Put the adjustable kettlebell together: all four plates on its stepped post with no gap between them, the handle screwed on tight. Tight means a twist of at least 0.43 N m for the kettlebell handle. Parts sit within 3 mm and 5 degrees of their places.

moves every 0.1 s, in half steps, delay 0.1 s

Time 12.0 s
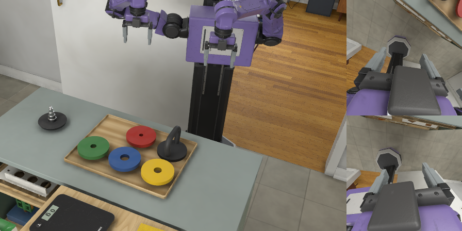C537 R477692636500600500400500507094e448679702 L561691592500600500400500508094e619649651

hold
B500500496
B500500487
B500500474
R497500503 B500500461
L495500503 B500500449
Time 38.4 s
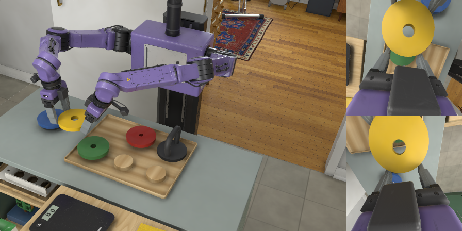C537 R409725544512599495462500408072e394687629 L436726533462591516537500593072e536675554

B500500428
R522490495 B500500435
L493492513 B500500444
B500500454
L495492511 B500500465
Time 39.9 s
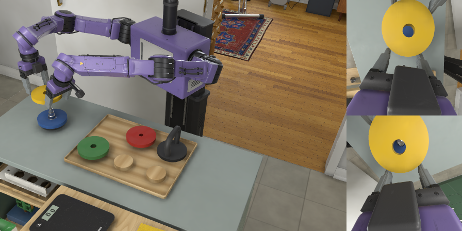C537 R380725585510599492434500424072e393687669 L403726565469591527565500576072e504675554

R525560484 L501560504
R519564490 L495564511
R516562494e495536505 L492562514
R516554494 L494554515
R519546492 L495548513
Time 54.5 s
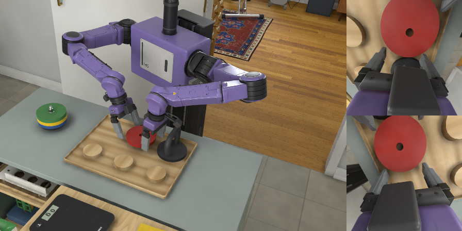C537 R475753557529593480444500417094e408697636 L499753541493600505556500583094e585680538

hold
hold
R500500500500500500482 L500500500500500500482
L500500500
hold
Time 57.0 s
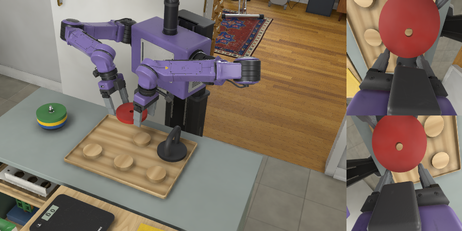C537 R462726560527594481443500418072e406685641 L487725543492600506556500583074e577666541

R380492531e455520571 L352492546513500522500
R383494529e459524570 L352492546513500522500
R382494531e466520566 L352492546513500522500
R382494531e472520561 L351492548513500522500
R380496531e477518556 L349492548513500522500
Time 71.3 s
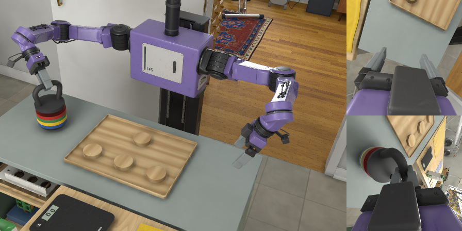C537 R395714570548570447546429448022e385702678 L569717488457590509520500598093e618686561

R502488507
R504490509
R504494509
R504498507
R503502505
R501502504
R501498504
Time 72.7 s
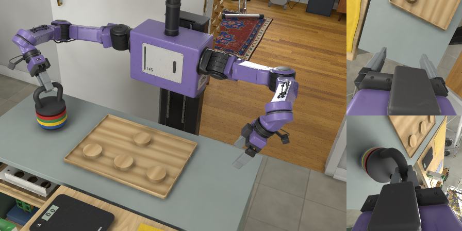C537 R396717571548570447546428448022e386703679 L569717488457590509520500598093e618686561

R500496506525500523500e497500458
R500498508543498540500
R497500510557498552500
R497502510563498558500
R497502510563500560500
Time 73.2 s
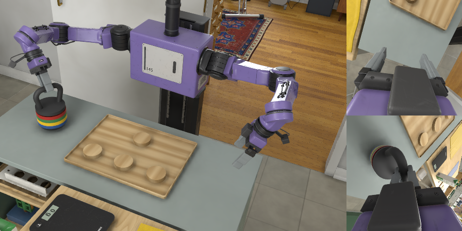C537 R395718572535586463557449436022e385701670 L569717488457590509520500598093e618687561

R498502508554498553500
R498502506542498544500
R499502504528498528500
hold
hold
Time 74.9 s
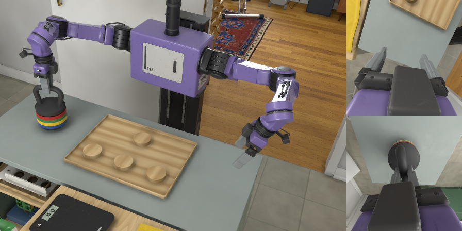C537 R394718573500600499474499403022e387687654 L569717488457590509520500598093e618686561

R503500503501632498500e505478505
R503500503501632496500
R503500505501632496500
R505500505499632498500
R505500505501632498500e506478508
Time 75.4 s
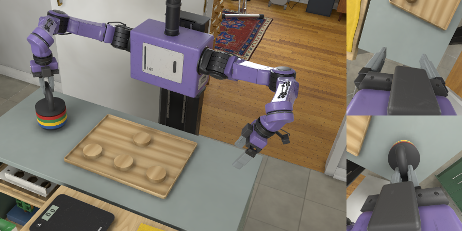C537 R393718573499600500405499468022e389680655 L569717488457590509520500598093e618686561

R505500505501632498500
R505500505499632498500
R507500506499632498500
R507500506499632498500e509476506
R507500504501632498500
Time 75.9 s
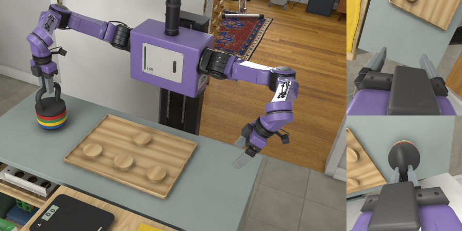C537 R393718573500600499421500562022e391674656 L569717488457590509520500598093e618686561

R507500504501632498500
R507500504501632498500e514472504
R507500504501632498500
R508500502501632498500
R510500503501632498500e529450499
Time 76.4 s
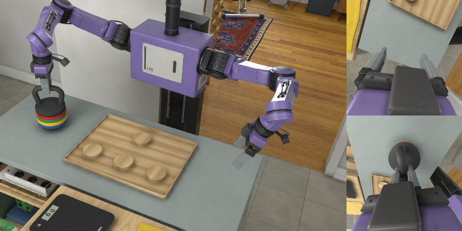C537 R393718573500600500508501600022e394668657 L569717488457590509521500598093e618686561

R510500503501632498500e551424495
R510502501501626498500e581398484
R512502501501620498500e630372461
R510504503502618499500e677370430
R508504502502620499500e715394397
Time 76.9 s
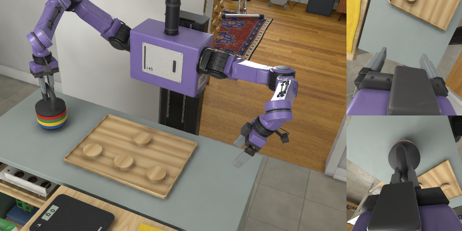C537 R393718573500600499586500552022e406651655 L569717488457590509521500598093e618686561

R506512500503602503524e694438391
R504510501503564505500e628476422
Re558494461
hold
R493482504e511498497
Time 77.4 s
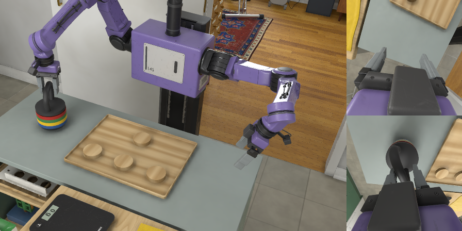C537 R395719573500600499600500491046e438637639 L570718488457590509520500598093e618686561

R498444501e525494498
R502428499500474500500e531492500
R504444499500430500500
R502476501502388501500
R497496503502366501500
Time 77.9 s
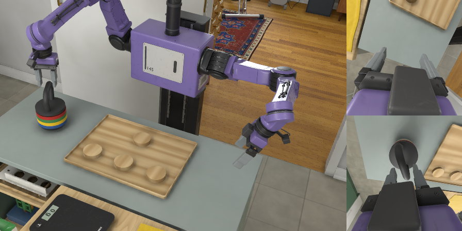C537 R394710573500600499600500505046e442636639 L570717488457590509520500598093e618686561

R496502501501360498500
R498500499501358498500e437508537
R500498500500358500500
R502500501500358500500
R500500500500358500500e433522534
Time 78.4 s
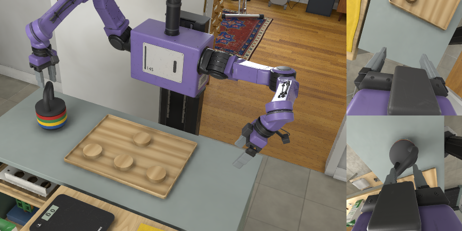C537 R394710573500600500549500587046e431637646 L569717488457590509520500598093e618686561

R500500500500358500500
R498500499500358500500
R500500500500358500500e436536525
R500500500500358500500
R500500500500358500500
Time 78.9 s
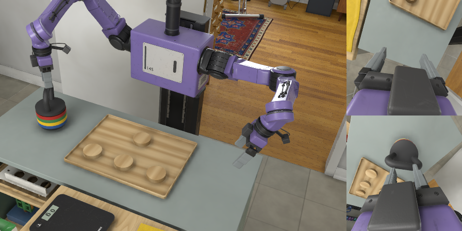C537 R394710573500600500449500586046e418642653 L569717488457590509520500598093e618686561

R499500502502358501500e443544514
R499500502502358501500
R500500500500358500500
R500500500500358500500
R500500500500358500500e458548503
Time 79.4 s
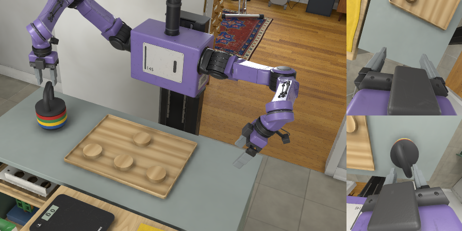C537 R394710573500600500400500499046e406651656 L569717488457590509520500598093e618686561

R500500500500358500500
R498500499500358500500
R498500499500358500500
R500500500500358500500
R502500501500358500500
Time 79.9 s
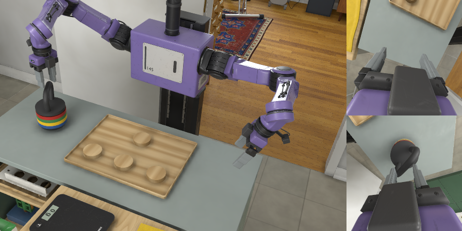C537 R394710573500600500451500413046e398660657 L569717488457590509520500598093e618686561

R502500501500358500500
R500500500500358500500
R500500500500358500500e479540494
R500500500500358500500
R499500502500358500500
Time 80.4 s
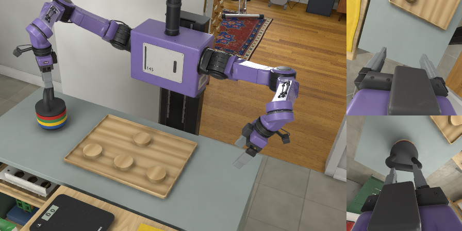C537 R394710573500600500551500414046e394668656 L569717488457590509520500598093e618686561

R499500502500358500500
R500516500500382500500
R500546500500426500500
R498560499500468500494
R498550499e488530505
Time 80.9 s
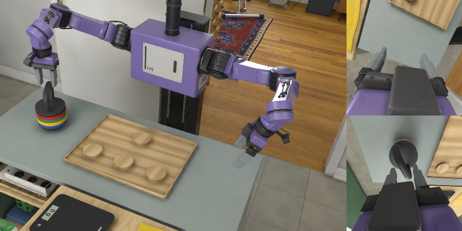C537 R394712573500600500599500488046e391675655 L569717488457590509520500598093e618686561

R500528500
hold
hold
hold
R500500500500500500460
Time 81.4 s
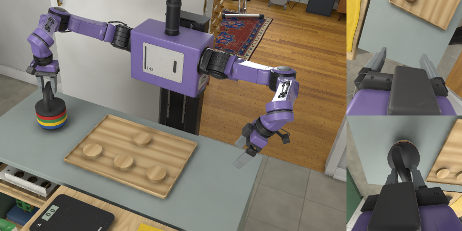C537 R394719573500600500600500491040e389679656 L569717488457590509520500598093e618686561

hold
hold
hold
hold
hold
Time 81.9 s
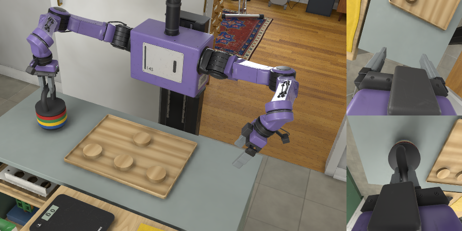C537 R393719574500600500600500491022e389679656 L569717488457590509520500598093e618686561

R504500499500546500500
R504500499500594500500
R504500499500630500500
R502500499500640500500e511472505
R502500499500642500500
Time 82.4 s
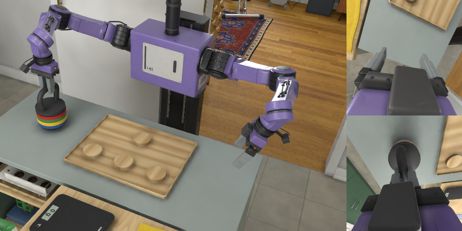C537 R393719573500600500587500452022e390676656 L569717488457590509520500598093e618686561

R502500499500642500500
R502500501500640500500e514468504
R502500501499640502500
R502500501499640502500
R501498502499640502500e520464503
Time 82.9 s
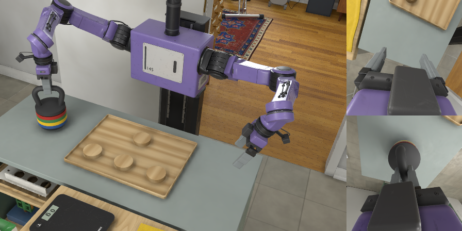C537 R394719573500600500502500400022e393669657 L569717488457590509520500598093e618686561

R501498502500640500500
R501498504500640500500
R501498504500640500500e527458499
R503498505500642500500
R503498505500642500500
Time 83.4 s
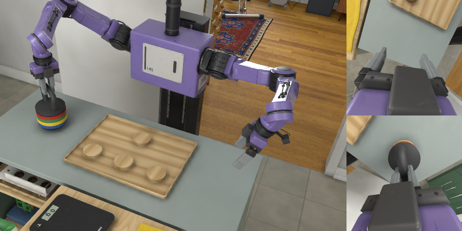C537 R394719573500600500414500448022e398661657 L569717488457590509520500598093e618686561

R503498505500640500500e539456494
R505498505500640500500
R505498505500640500500e544458491
R505498505500640500500
R507498506500640500500
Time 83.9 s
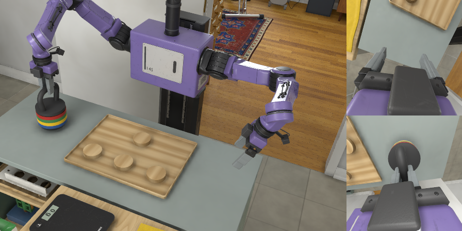C537 R393719573500600500413500549022e406651655 L569717488457590509520500598093e618686561

R507498506500640500500e557458480
R507498506500640500500e557462478
R507498504500640500500e560466474
R507498504500640500500e565468472
R507498504502640501500e566472468
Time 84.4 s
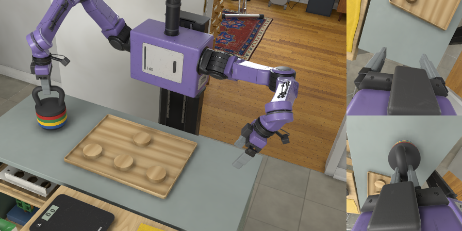C537 R393719573500600499498501600022e418642651 L569717488457590509520500598093e618686561

R507498504502640501500e567476466
R508498502502640501500e568480462
R508498502500640500500e568484460
R506498502502640501500e586490446
R506498502502634501524e603500432
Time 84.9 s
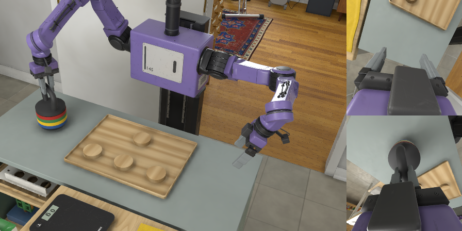C537 R393719573500600500586500551022e432638643 L569717488457590509520500598093e618686561

R506498500501594502500
R504498499501550502500e553506464
R500498500
R496496501
R496466501e517498496
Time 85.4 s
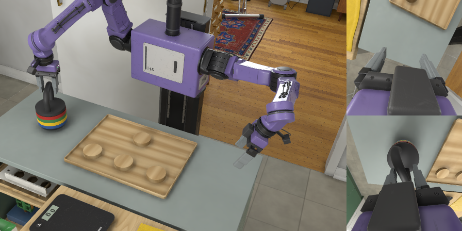C537 R394719573500600500600500491046e446638634 L570717488457590509520500598093e618686561

R500438500500490500500e520496503
R502440501500452500500e507492514
R502464501500408500500e478490527
R499490502500374500500
R498500501500362500500
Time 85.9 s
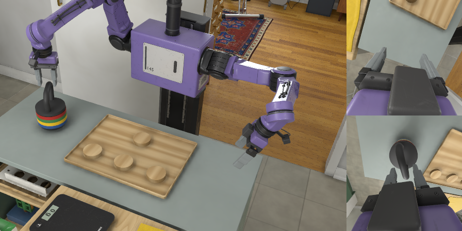C537 R394710573500600500599500513046e447637636 L570717488457590509520500598093e618686561

R498502499501358498500
R500500500500358500500
R502498499500358500500e437506537
R500500500500358500500e427512543
R500500500500358500500
